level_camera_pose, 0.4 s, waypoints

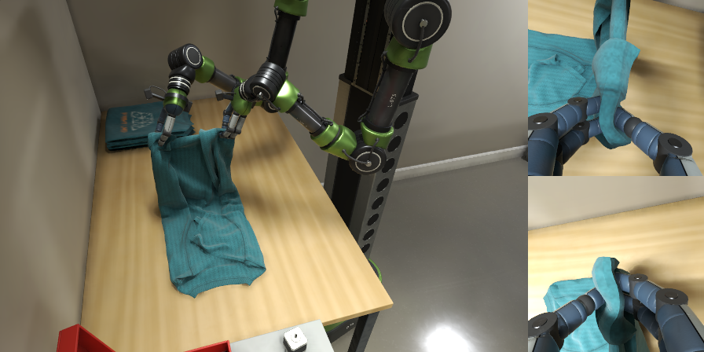R -288 606 890, -40 87 -29, -28 18 94, 2, tips 0 -15 144, 12 4 147, -12 5 146. L -111 609 941, -47 88 -1, -29 -14 95, 1, tips 0 3 145, 12 -17 146, -12 -14 146. Base. Camera 1716, 1 64 77, 100 -1 0
R428652472460587471472518594002t500500500i500500500m500500500 L472652485453588499471486595001t500500500i500500500m500500500 B500500500

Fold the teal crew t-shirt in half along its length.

R423652488458587474478518596000t500531481i500472484m500474485 L469652498453588502478486596000t500469477i500526488m500526488 B505520531
